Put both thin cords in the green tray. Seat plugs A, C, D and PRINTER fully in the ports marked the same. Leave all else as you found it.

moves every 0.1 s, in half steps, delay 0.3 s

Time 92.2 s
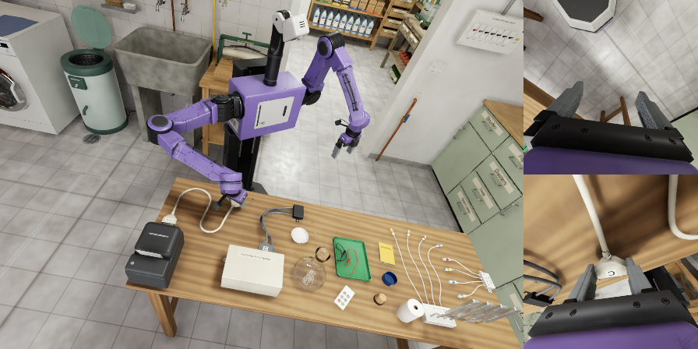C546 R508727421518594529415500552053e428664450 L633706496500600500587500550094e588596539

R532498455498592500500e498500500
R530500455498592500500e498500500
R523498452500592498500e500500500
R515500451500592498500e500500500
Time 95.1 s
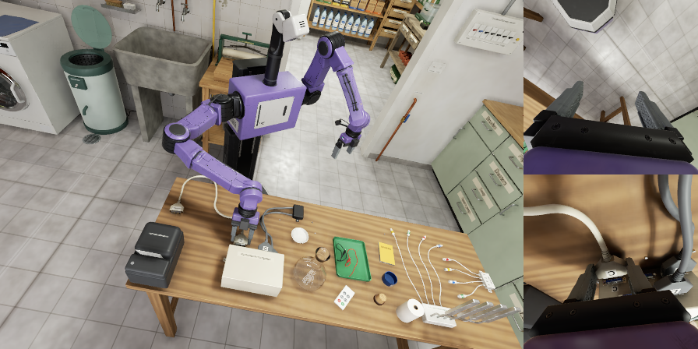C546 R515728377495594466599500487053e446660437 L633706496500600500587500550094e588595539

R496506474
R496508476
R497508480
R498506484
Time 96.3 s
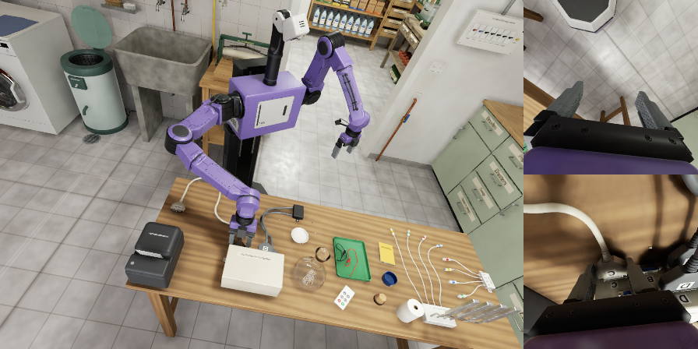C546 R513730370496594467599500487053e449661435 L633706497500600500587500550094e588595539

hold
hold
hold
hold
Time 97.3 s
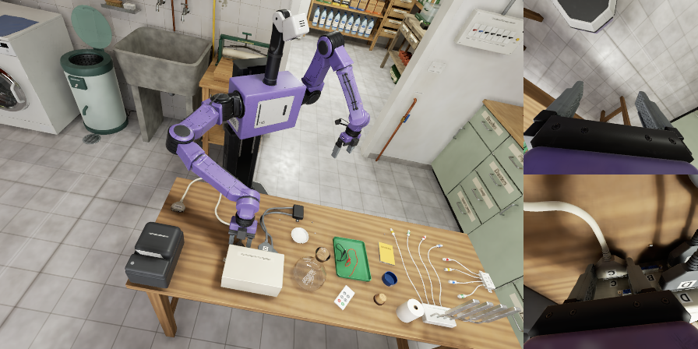C546 R513730369496594467599500488053e450661435 L633706497500600500587500550094e588595539

hold
hold
hold
R501500504502500500511
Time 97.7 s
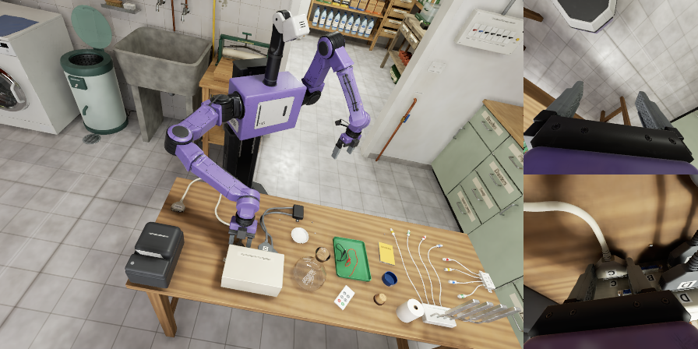C546 R513730369496594465599500488053e449660435 L633706496500600500587500550094e588595539

R500500502
hold
R500496498502502500500
R501484508e494500503
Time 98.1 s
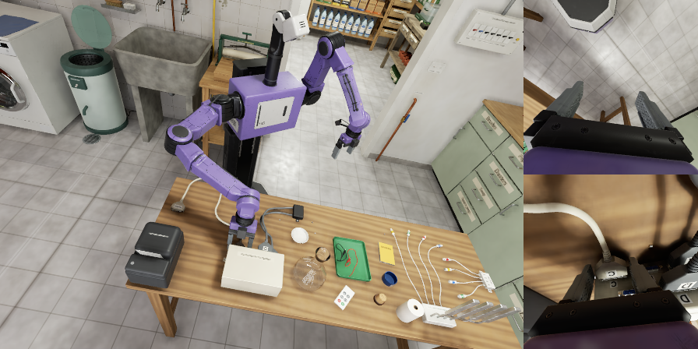C546 R513730369496594465599500488064e448660435 L633706496500600500587500550094e588595539

R499468520500500500514e483498509
R486450539500500500500
R464440554
R433438565500502500500
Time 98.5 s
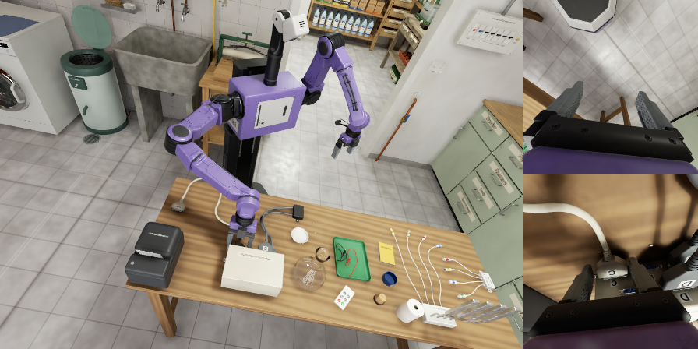C546 R513729369496594466599500487077e449660435 L633706496500600500587500550094e588595539

R405444571
R386454576
R376464577502502500500
R370476580
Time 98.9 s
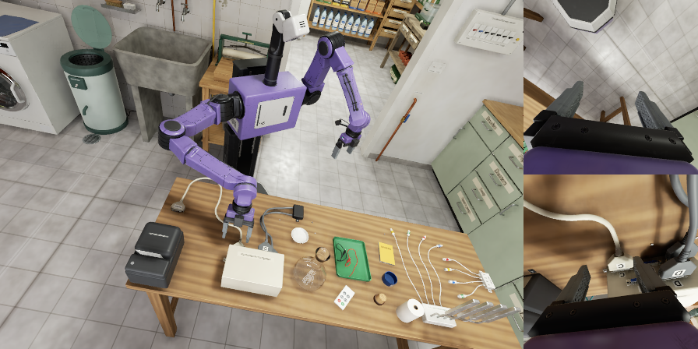C546 R508721377496594466599500487078e442659439 L633706496500600500587500550094e588595539

R368488580
R368504580502502502500
R368516580e424548643
R368528578500504502500
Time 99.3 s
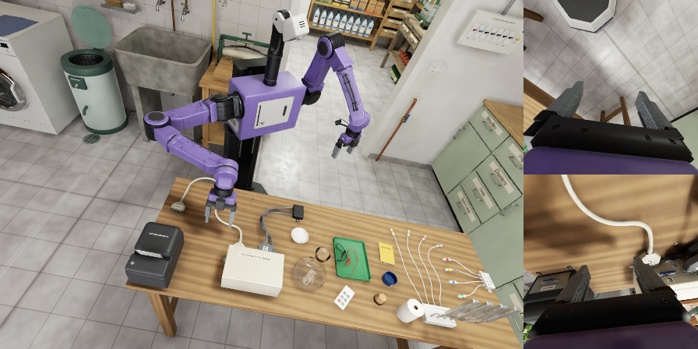C546 R490715388496594466599499486078e425662453 L633706496500600500587500550094e588595539

R368536578
R374538576
R383538570
R404534559
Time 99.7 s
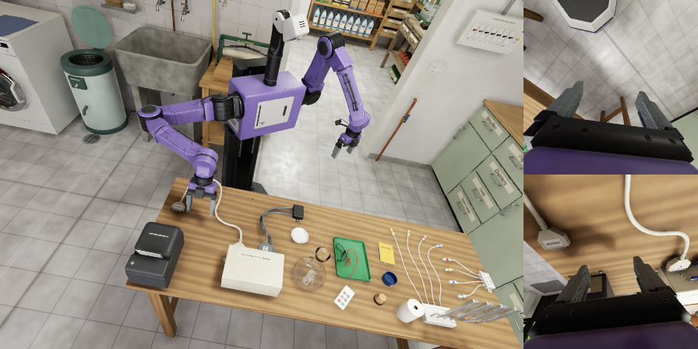C546 R470717400496594466599499485078e413670473 L633706496500600500587500550094e588595539

R426526545
R454518529
hold
hold
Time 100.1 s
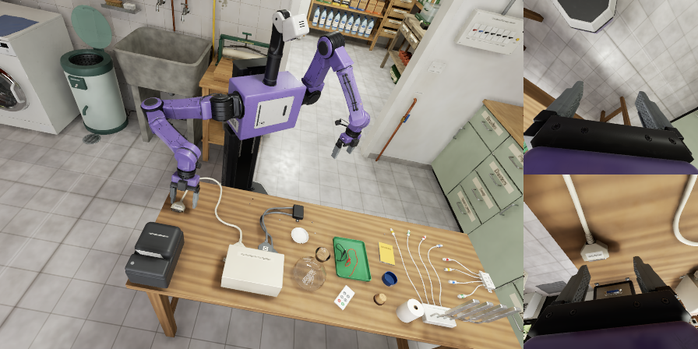C546 R453723410495594466599499485078e409676496 L633706496500600500587500550094e588595539

hold
hold
hold
R496514499500504500490
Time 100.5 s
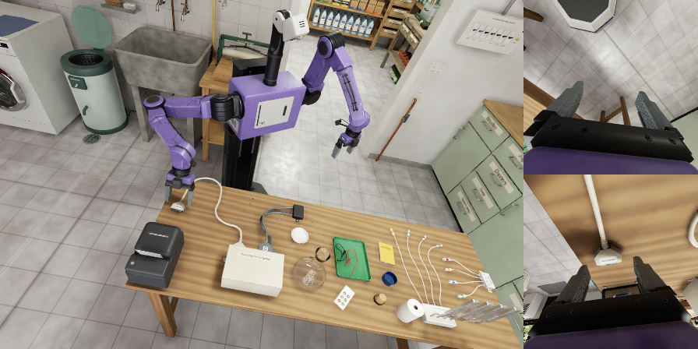C546 R449724413495594466599500485078e409678503 L633706496500600500587500550094e588595539

R491530495
R491542495502506500500
R493546497e500510502
R498538498
R498528500
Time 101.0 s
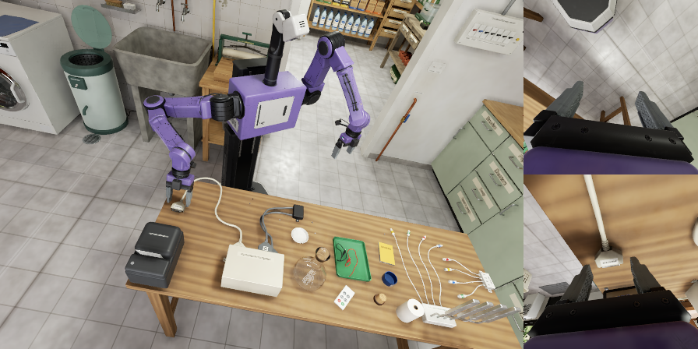C546 R448727412494594466599500483068e409678503 L633706496500600500587500550094e588595539

R500516500
hold
hold
R500500500500500500460
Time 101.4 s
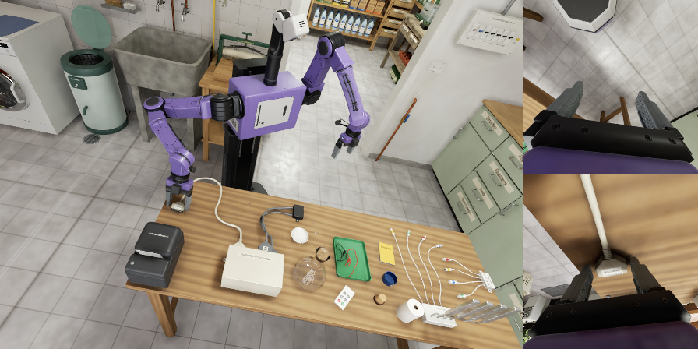C546 R448732412494594467598500482068e409679503 L633706496500600500587500550094e588595539

R500500502500500500460
R500500502500500500460
R500500502500500500490
R500500500500500500490
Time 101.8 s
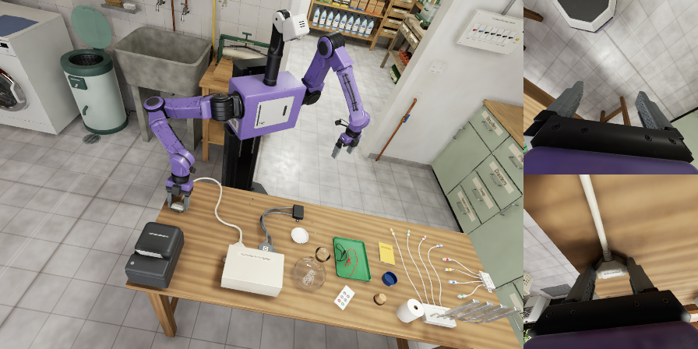C546 R448733412494594467598500482054e409679503 L633706496500600500587500550094e588595539

R500500500500500500490
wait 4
R502482498
R500464490500498500500
R503456465498496500500
R502462435498494500500
R502476409498492500500
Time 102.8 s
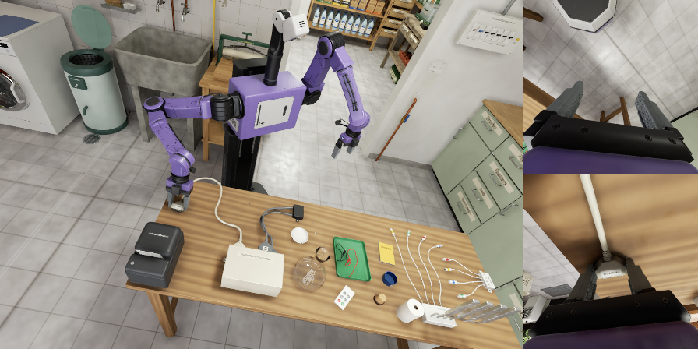C546 R448733412494594467598500482053e409679503 L633706496500600500587500550094e588595539

R503486398500492500500
R500494407500492500500
R499498427
R499498454
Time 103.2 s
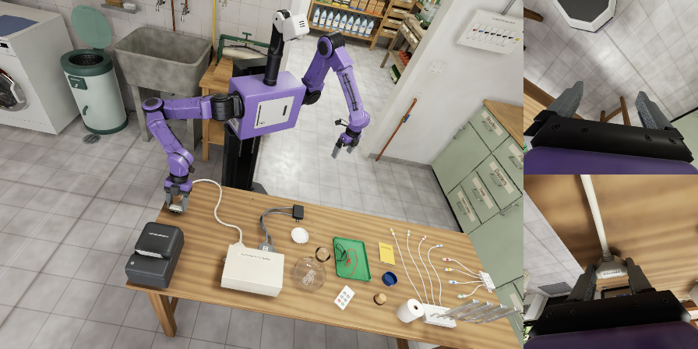C546 R448727405495594466599500484053e409677496 L633706496500600500587500550094e588595539

hold
hold
hold
hold
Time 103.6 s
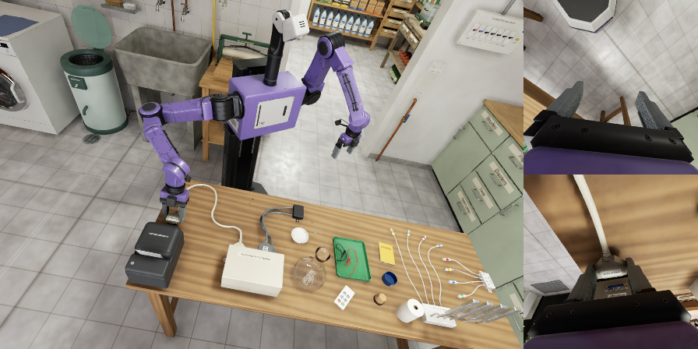C546 R448727393496594467599500487053e410675485 L633706496500600500587500550094e588595539

hold
R496500486
R492500475502500500500
R491500469
R493500469
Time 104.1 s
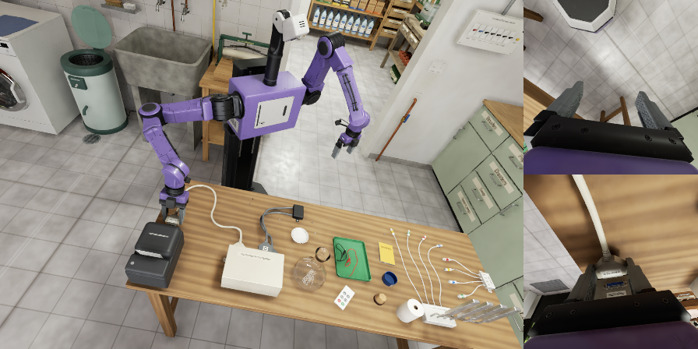C546 R448726392496594466599500488053e410675484 L633706496500600500587500550094e588595539

R496500472
R498498476
R497498480
R500498484
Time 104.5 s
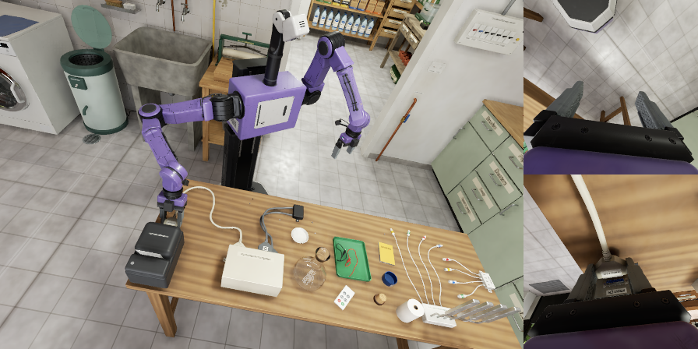C546 R447727388496594467599500488053e411674481 L633706496500600500587500550094e588595539

R498500486
R498500486
R498500486498500500500
R497500482
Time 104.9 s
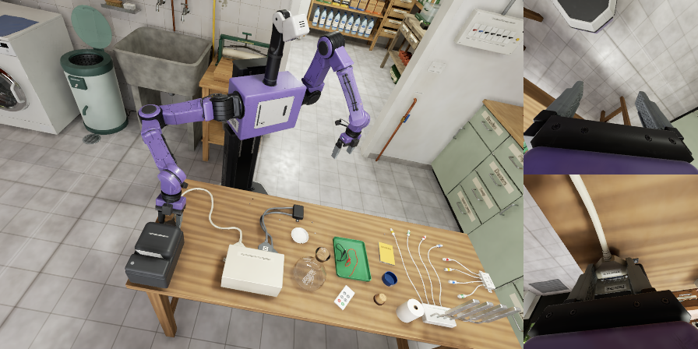C546 R446726384496594467599500488053e412673478 L633706496500600500587500550094e588595539

R496500476496500501500
R496500472494500501500
R495500466
R494500462
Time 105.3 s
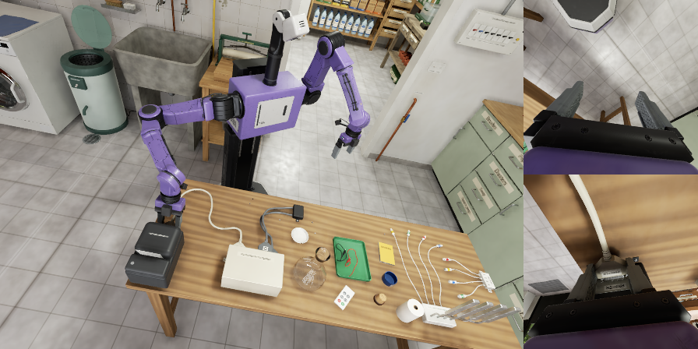C546 R446727383496594468599500488053e412672476 L633706497500600500587500550094e588595539

hold
R494500462490500501500
hold
hold
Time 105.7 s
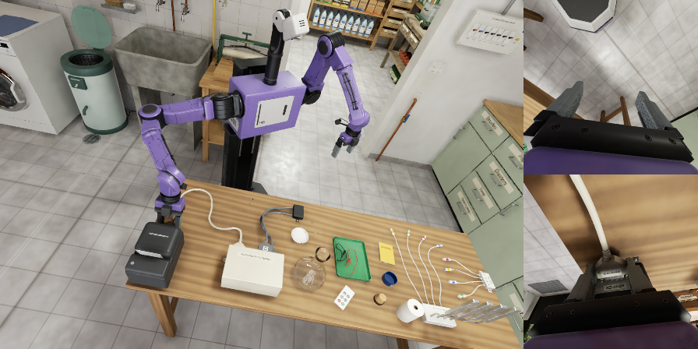C546 R446727383496595468599500488054e413672475 L633706497500600500587500550094e588595539

hold
hold
R496500484494502501500
R495500491496502501500
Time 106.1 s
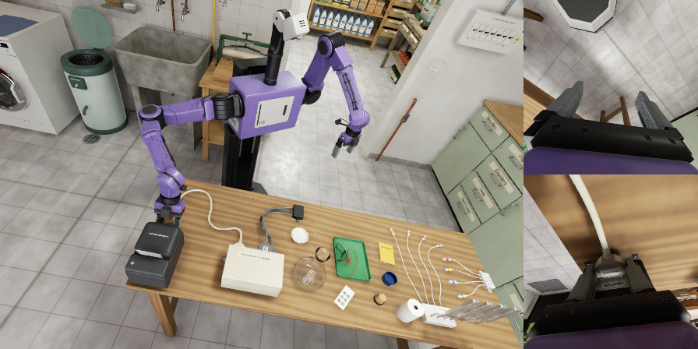C546 R447726381496594467599500488053e413672474 L633706497500600500587500550094e588595539

R496500499
R499500506498500500500
R499500506
R499500506500500500500
R499500506
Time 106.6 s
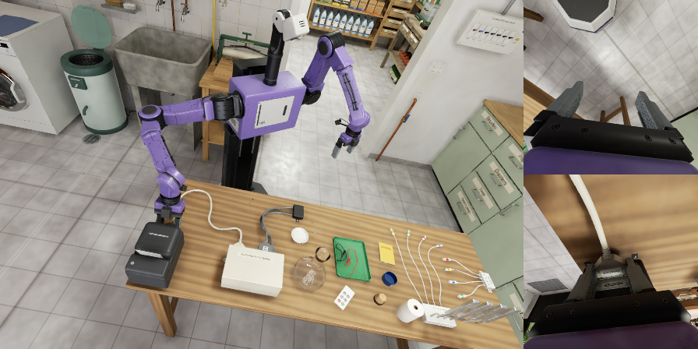C546 R447726381496594467599500488053e413672475 L633706497500600500587500550094e588595539

hold
hold
R499500504502500500511
R500500500
hold
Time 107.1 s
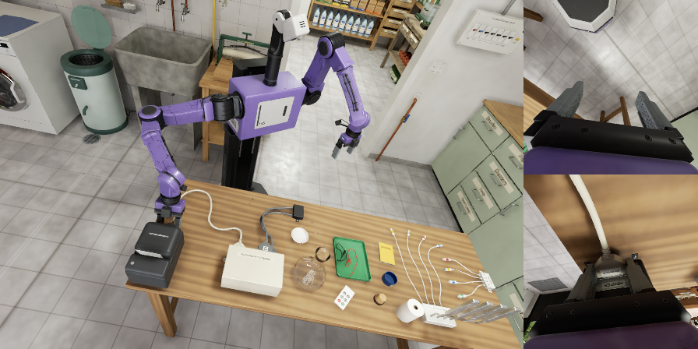C546 R447726381496594466599500488053e412672476 L633706496500600500587500550094e588595539

R504496499
R505484507
R507466519500500500514
R513444534500494500500
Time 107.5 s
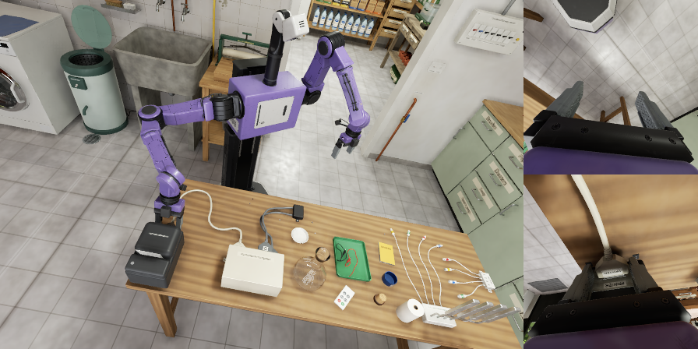C546 R446726382496594466599500488064e412672476 L633706496500600500587500550094e588595539

R523426547500488500500
R541408555500476500500
R553396559500466500500
R562392560500458500500
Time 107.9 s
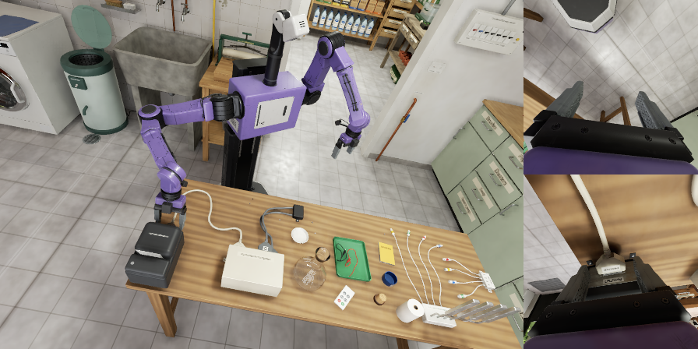C546 R447722384497594466599500489078e412673477 L633706496500600500587500550094e588595539

R561398558500458500500
R554414549500464500500
R542434538500472500500
R528460522
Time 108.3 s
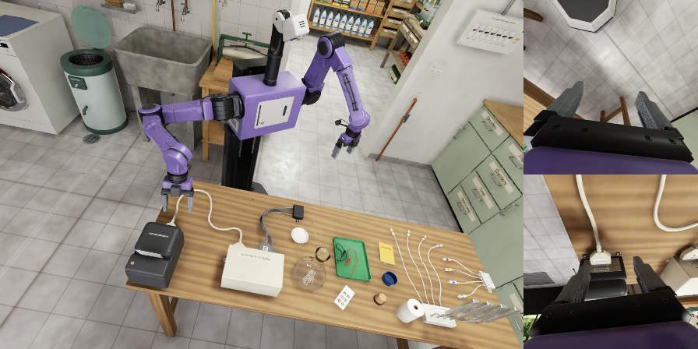C546 R455707393502594466600500505078e411673481 L633706496500600500587500550094e588595539

R514478512502490502500
hold
hold
hold
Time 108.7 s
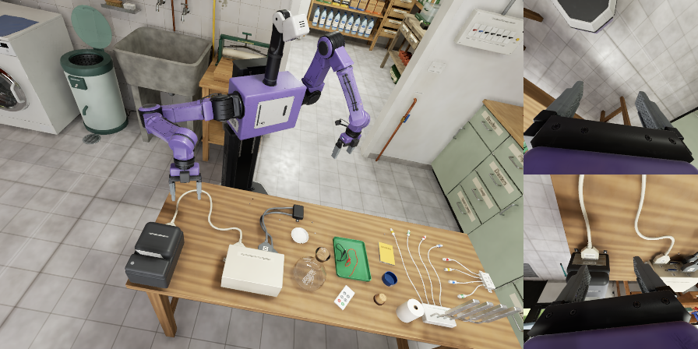C546 R461697398507594466598500519078e411673481 L633706496500600500587500550094e588595539

R500500500
hold
hold
hold
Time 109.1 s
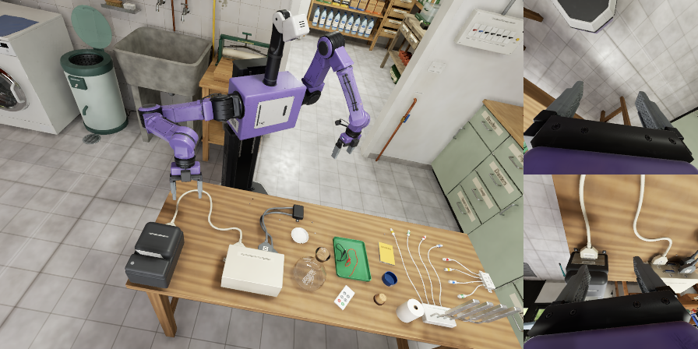C546 R461696399507594467598500521078e411673481 L633706496500600500587500550094e588595539

hold
hold
hold
hold
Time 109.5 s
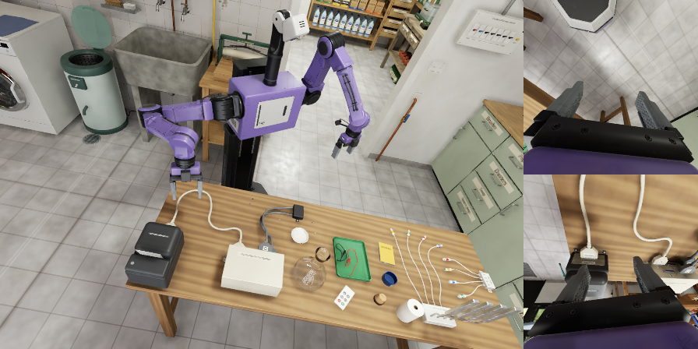C546 R461696399507594467598500521078e411673481 L633706496500600500587500550094e588595539

hold
hold
hold
hold
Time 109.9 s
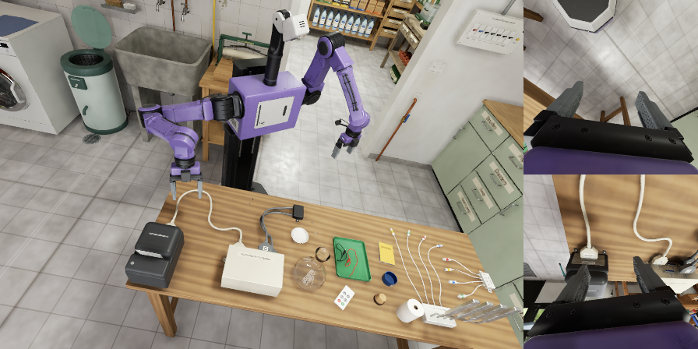C546 R461696399507594467598500521078e411673481 L633706496500600500587500550094e588595539

done
